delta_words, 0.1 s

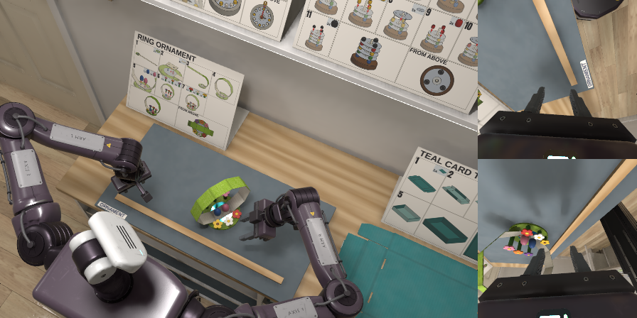R 2 1485 580, -64 77 2, -2 1 -100, 50. L -346 1472 724, -13 97 22, -85 0 -53, 50. Base. Camera 2398, -1 87 48, 100 1 0

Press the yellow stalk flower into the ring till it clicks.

R right 45 up 15 near 41 ccw 2 tipleft 2 L right 0 B500500500
